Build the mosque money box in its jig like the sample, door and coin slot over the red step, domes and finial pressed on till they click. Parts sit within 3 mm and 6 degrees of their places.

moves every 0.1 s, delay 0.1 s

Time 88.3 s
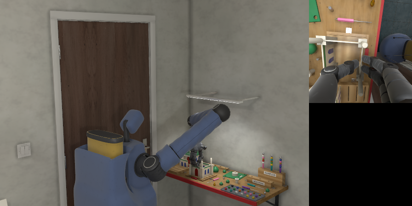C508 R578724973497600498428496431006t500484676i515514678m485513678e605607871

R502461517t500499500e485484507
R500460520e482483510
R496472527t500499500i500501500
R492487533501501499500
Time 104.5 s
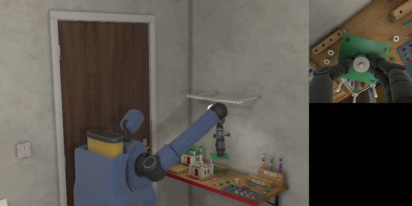C508 R621707985500600498506498400036t500470676i515529678m485529678e602605877

R449497507500531501500e493494505
R449497507499531501500e494496506
R452498506499529501500e498502507
R458500504500525501500e498501505
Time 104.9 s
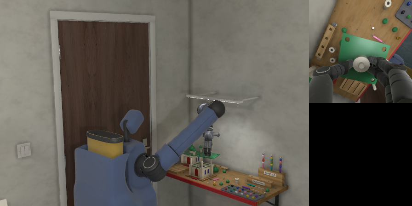C508 R600706988498600498462498407036t500470676i515529678m485529678e598602879

R468502502500518501500e495495503
R477502500500511500500e497497503
R487502500e501502502
R495501500500501501500e502503501
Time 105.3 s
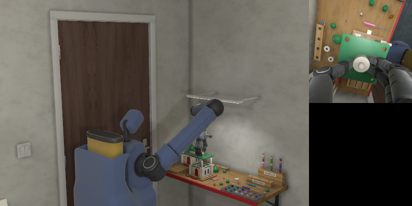C508 R588708988498600499442498419036t500470676i515529678m485529678e597600880

hold
hold
R498498497
R498499495
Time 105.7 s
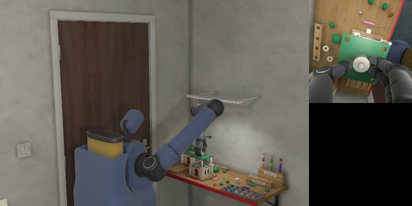C508 R588708988497600499442497419036t500470676i515529678m485529678e597600880

R499499492501500499500
R499499490
R499499489
R499499489
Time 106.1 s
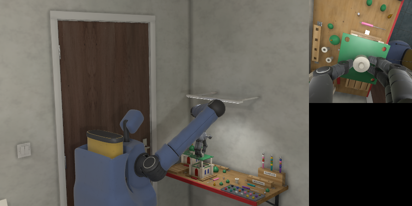C508 R588708985498600500442499419036t500470676i515529678m485529678e598600877

R498500492
R498499494
R499499497
R499500499
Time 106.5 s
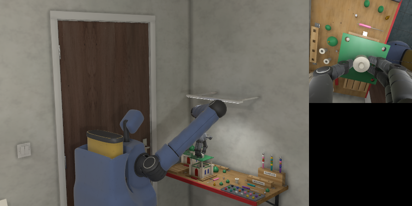C508 R588708982498600500442499419036t500470676i515529678m485529678e600600873

R499502500
R498503500
R498503500
R498503500
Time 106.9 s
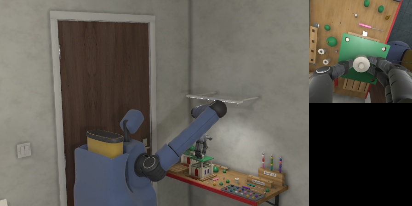C508 R588710981498600500442498419036t500470676i515529678m485529678e600601873

R499501500
hold
hold
hold
R498507500
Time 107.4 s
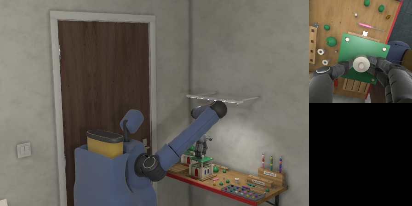C508 R588711981498600500442498419036t500470676i515529678m485529678e601601874

R498515500
R499521500
R499521500
R498516500
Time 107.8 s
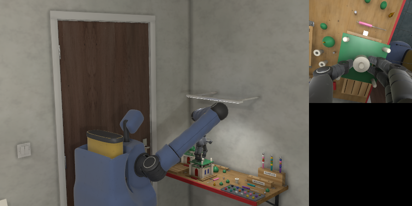C508 R588718982498600500442498419036t500470676i515529678m485529678e603605875

R498510500e503506503
R498504500
hold
hold
